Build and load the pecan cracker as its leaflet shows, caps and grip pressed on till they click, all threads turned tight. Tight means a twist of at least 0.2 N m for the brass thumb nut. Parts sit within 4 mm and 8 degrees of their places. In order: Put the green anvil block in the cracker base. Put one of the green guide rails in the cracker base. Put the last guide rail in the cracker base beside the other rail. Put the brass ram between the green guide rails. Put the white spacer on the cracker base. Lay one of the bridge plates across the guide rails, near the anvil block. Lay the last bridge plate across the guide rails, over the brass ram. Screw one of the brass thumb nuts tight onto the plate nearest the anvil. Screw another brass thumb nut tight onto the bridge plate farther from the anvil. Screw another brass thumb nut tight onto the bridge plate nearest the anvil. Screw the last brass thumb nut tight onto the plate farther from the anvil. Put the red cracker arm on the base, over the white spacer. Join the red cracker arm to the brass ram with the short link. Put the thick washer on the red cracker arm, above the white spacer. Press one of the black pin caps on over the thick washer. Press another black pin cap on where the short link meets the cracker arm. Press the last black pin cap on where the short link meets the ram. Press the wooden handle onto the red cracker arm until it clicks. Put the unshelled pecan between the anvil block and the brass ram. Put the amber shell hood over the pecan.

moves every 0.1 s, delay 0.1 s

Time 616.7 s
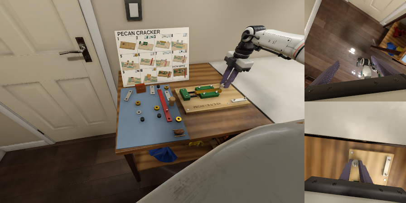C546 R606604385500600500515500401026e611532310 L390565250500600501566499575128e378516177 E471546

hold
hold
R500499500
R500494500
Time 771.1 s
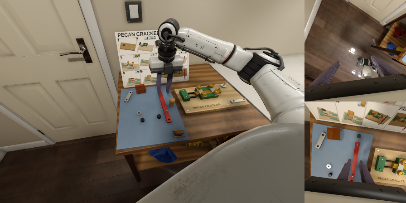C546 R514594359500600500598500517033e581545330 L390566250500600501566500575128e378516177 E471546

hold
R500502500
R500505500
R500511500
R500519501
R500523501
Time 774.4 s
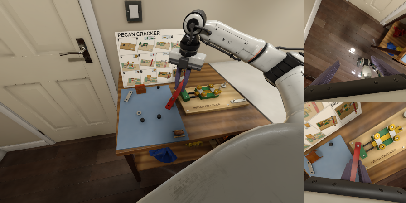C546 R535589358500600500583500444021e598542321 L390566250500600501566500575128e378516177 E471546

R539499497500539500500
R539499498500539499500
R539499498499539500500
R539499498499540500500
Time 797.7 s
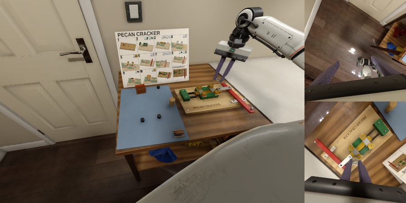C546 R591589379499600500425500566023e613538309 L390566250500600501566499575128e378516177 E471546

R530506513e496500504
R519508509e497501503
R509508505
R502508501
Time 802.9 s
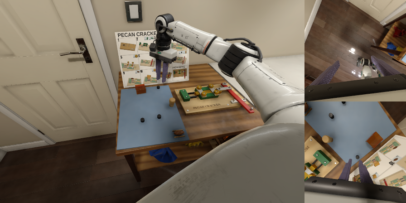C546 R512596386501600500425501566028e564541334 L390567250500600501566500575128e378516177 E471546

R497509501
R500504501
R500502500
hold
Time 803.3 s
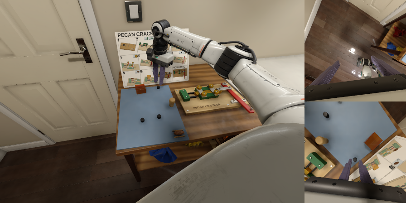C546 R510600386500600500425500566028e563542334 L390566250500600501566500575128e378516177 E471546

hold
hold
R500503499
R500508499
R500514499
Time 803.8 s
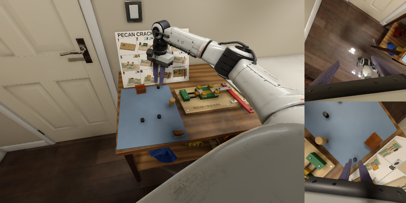C546 R509601386500600500425500566028e563543334 L390566250500600501566500575128e378516177 E471546

R500518499
R500515499
R500510500
R500505500
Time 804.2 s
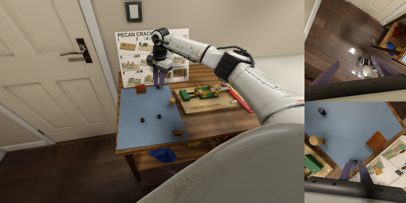C546 R509607386500600500425500566028e564546334 L390566250500600501566500575128e378516177 E471546

hold
hold
R500500500500500500479
hold
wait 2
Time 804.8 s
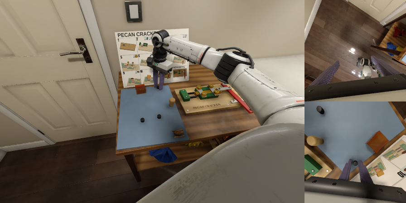C546 R509609386500600500425500566028e564546334 L390566250500600501566500575128e378516177 E471546

hold
hold
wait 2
R500495500
R501489500
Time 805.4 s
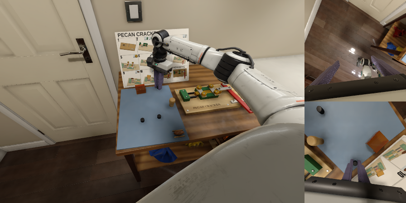C546 R509609386500600500425500566016e564546334 L390566250500600501566500575128e378516177 E471546

R502480500
R505473500
R516468500
R527468500
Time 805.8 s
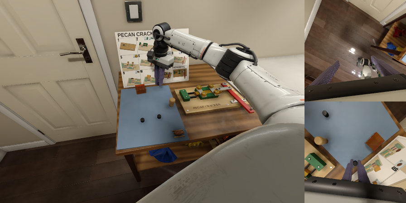C546 R511600386500600500425500566016e565543334 L390566250500600501566500575128e378516177 E471546

R538476500
R544486500
R547493500
R548497499
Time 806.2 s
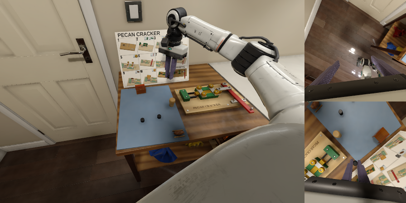C546 R526590386500600501425500566016e576539332 L390566250500600501566499575128e378516177 E471546

R548500499
R548500500
R549500500
R549500500
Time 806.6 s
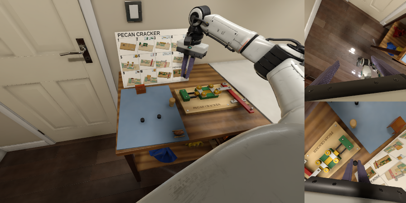C546 R548589385500600500425500566016e591539326 L390566250500600501566499575128e378516177 E471546

R548500500
R548500500
R548500500
R548500500
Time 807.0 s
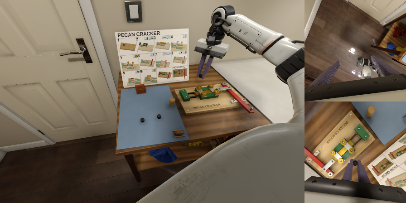C546 R570589385500600500425500566016e602538319 L390566250500600501566499575128e378516177 E471546

R548501499
R548502499
R545502500
R539503500
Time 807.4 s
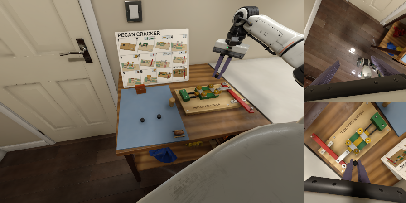C546 R591589385500600500425500566016e609538313 L390566250500600501566499575128e378516177 E471546

R529506500
R519508500
R509508500
R502508500
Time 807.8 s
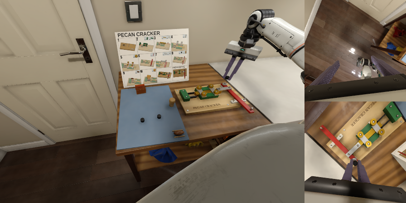C546 R605592385500600500425500566016e611538311 L390566250500600501566499575128e378516177 E471546

R500507500
R500505501
R500503500
R499502500
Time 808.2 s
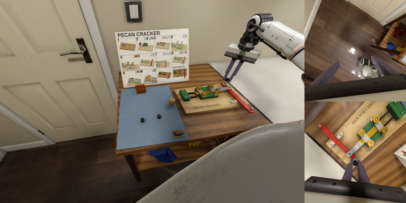C546 R605595385500600500425500566016e611538311 L390566250500600501566500575128e378516177 E471546

hold
hold
hold
R500503500
R500506500
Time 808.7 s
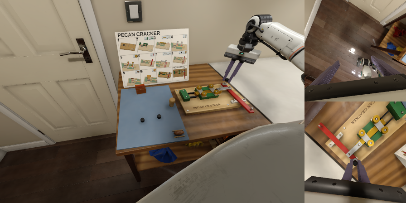C546 R605595385500600500425500566016e611538311 L390566250500600501566500575128e378516177 E471546

R500507500
R500507500
R500508499
R500509500
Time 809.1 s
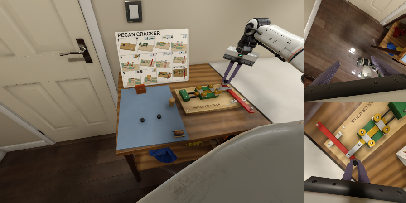C546 R605598385500600500425500566016e612539310 L390566250500600501566500575128e378516177 E471546

R500509500
R500508500
R500505500
R500501500
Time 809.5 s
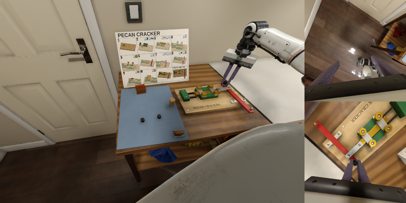C546 R602599383500600501425500566016e609538308 L387566246500600501565499576128e375516174 E471546

R500499500
R500497500
R500496500
hold
hold
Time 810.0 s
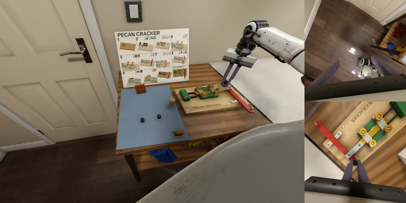C546 R605600385500600500425500566016e612539310 L390566250500600500566500575128e378516177 E471546

R499496500500500500510
R499496500500500500507
hold
hold
hold
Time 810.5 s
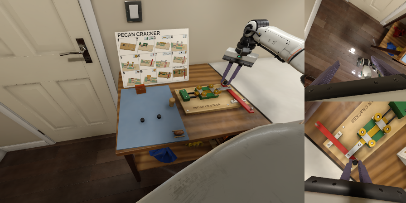C546 R605599385500600500425500566023e611539310 L390566250500600501566500575128e378516177 E471546

R501502500
R501499500
R500494499
R495488497500500500504
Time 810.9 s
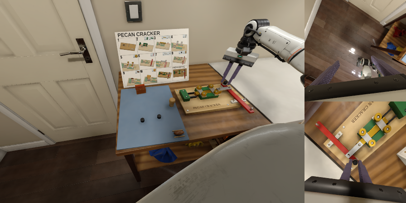C546 R605598385500600500425500566023e611539311 L390566250500600501566500575128e378516177 E471546

R488484493
R478484488
R468489482
R461494478
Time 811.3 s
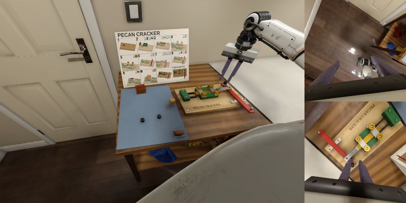C546 R598592381500600500425500566027e613538309 L390566250500600501566500575128e378516177 E471546

R459498476
R458500476
R457500476
R457500477
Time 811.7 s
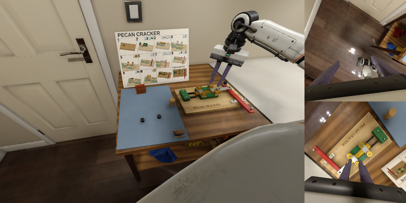C546 R579591371501600501425500566027e615537306 L390566250500600501566500575128e378516177 E471546

R457500477
R457501476e494498507 Le500500501
R457501476
R457499477
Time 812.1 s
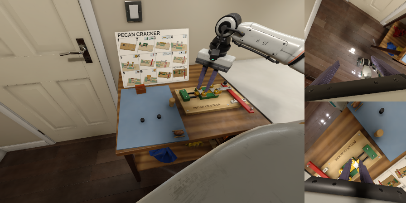C546 R560591360501600501425500566027e614537308 L390566250500600500566500575128e378516177 E471546

R458500476
R458501477
R457501477
R457500476
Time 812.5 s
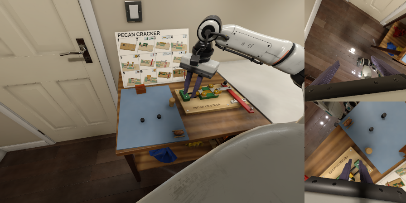C546 R538590347501600500425500566027e604538312 L387566246500600501565500576128e375516174 E471546

R458500476
R458501477e472501519
R458503477e468500519
R461507478
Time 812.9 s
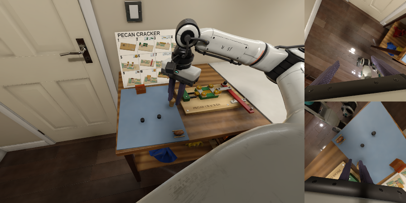C546 R519591336501600500425500566027e592539321 L387566246500600501565500576128e375516174 E471546

R467512482
R476514487
R487515493
R495513497
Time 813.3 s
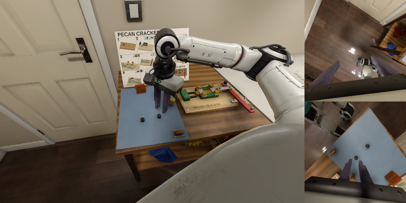C546 R509596332501600500425500566027e583541329 L390566250500600501566500575128e378516177 E471546

R499509499
R500505500
hold
hold
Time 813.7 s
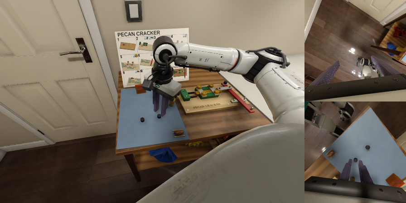C546 R509599332500600500425500566027e583543329 L390566250500600501566500575128e378516177 E471546

hold
R500503500
R500508501
R500514501
R499518501
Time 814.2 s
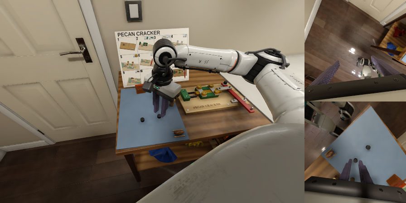C546 R509602332500600500425500566027e583544329 L390566250500600501566500575128e378516177 E471546

R499516500
R500510500
R500505500
hold
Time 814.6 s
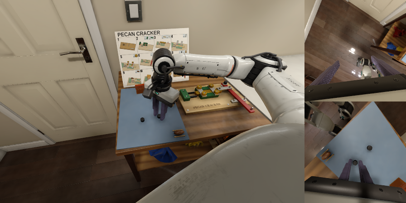C546 R508608332500600500425500566027e583546329 L390566250500600501566500575128e378516177 E471546

hold
R500500500500500500479
hold
hold
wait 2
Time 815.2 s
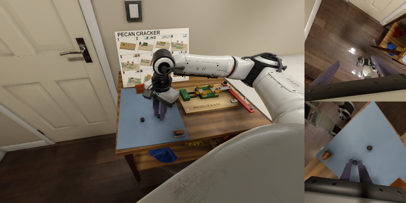C546 R508608332500600500425500566017e583547329 L390566250500600501566500575128e378516177 E471546

hold
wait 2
R500495500
R500489500
R502480501
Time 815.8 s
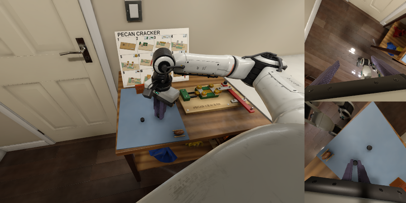C546 R508606332500600500425500566016e583546329 L390566250500600501566500575128e378516177 E471546

R505472502
R514467506500499500500
R525467511
R535475515
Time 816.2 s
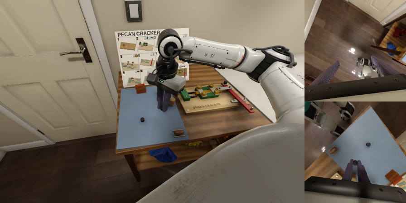C546 R513594334500600500424500566016e586542328 L390566250500600501566500575128e378516177 E471546

R540485518500499499500
R543493519e534491480
R545497520500499500500e533492477
R545499520
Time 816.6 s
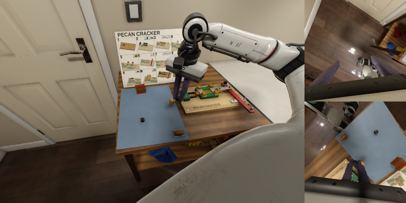C546 R531588342500600500424500565016e599538321 L390566250500600501566499575128e378516177 E471546

R545501520
R545500520
R544500520500499499500
R544500520
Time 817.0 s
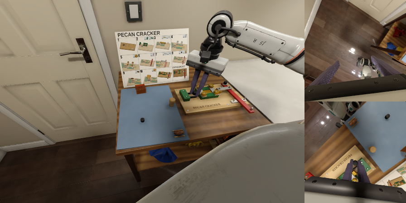C546 R551588351499600500423500564016e611537311 L390566250500600501566499575128e378516177 E471546

R545500520
R545500520501499499500
R545500520
R545500520
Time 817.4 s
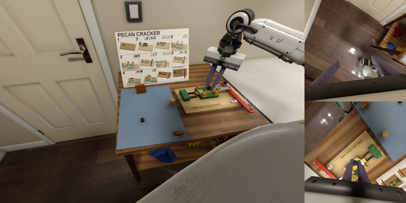C546 R572588360500600500422500563016e617536303 L390566250500600501566499575128e378516177 E471546

R544500520500499500500
R544500520
R544501520
R541502518
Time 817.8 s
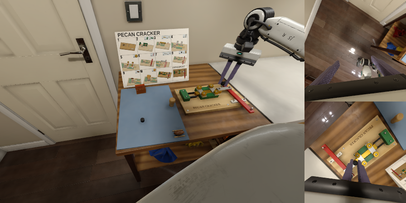C546 R592588369499600499422500562016e619536301 L390566250500600501566499575128e378516177 E471546

R537504516
R527506513
R517508509
R507509504501499499500
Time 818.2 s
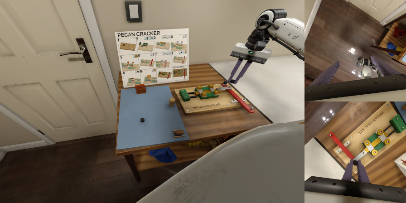C546 R606590375499600499422500562016e618536302 L390566250500600501566499575128e378516177 E471546

R502508501
R500506500
R499505500
R499503500
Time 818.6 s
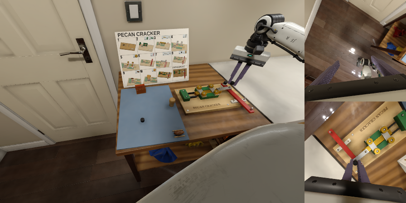C546 R607594375500600500421500561016e619536302 L390566250500600501566500575128e378516177 E471546

R500502500
hold
hold
hold
R500503500
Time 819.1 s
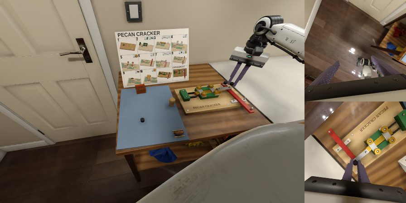C546 R607594375500600500421500561016e619536302 L390566250500600501566500575128e378516177 E471546

R500506501
R500507500
R500507500
R501508500
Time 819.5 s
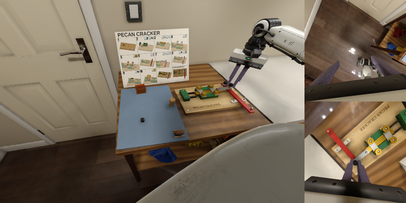C546 R607597375500600500421500561016e619537302 L390566250500600501566500575128e378516177 E471546

R500509500
R500509500
R500508500
R500505500
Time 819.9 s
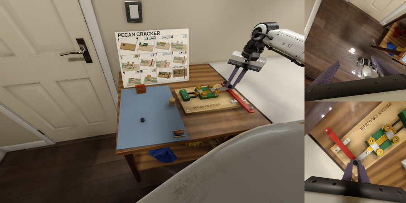C546 R607599376500600501421500562016e619537302 L390566250500600501566499575128e378516178 E471546

R500501500
R500499500
R500497500
R500496500
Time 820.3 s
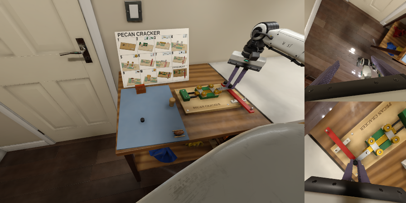C546 R607599375500600500421500561016e619537301 L390566250500600501566500575128e378516177 E471546

hold
hold
R500497500500500500510
R500497500500500500507
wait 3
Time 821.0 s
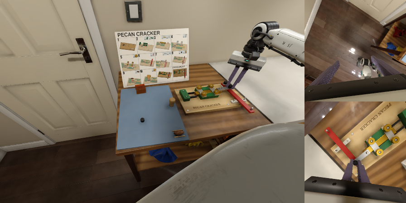C546 R607599375500600500421500561022e619537301 L390566250500600501566500575128e378516177 E471546

hold
R500498500
R500493500
R495488498
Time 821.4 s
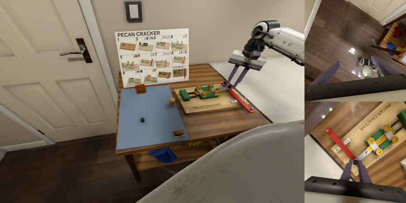C546 R607598376500600500421500561023e619537302 L390566250500600501566500575128e378516177 E471546

R486484494
R474484489500499500504
R463489484
R456495481500499500500
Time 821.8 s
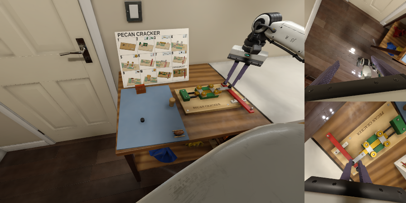C546 R601591373500600500421500561023e619536301 L390566250500600501566500575128e378516177 E471546

R454498481
R453500481499499500500
R453501480499498501500
R453500480
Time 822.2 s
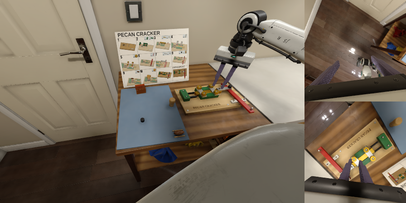C546 R581590365501600501420500560027e619536301 L390566250500600501566500575128e378516177 E471546

R453500480499499501500e490501514
R453500481499499500500e488501517
R453500481500498500500e485502518
R453500481e483503520
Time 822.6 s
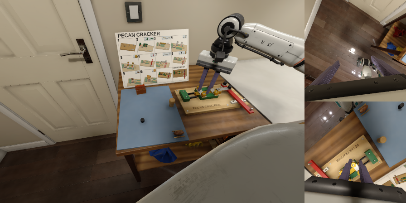C546 R556590353501600500418500558027e611537305 L387566246500600501565500576128e375516174 E471546

R453500481499499501500e480503521
R453500481499499501500e476503522
R453500480e472503523
R453500480500498500500e469503523
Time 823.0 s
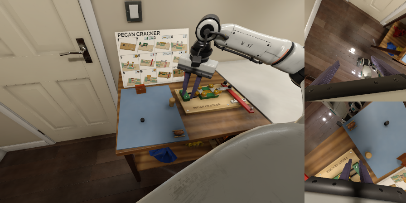C546 R538590347500600500417500556027e605538317 L390566250500600501566500575128e378516177 E471546

R453501481e467504522
R453500481500499501500e462502521
R453500481499499501500
R454501481
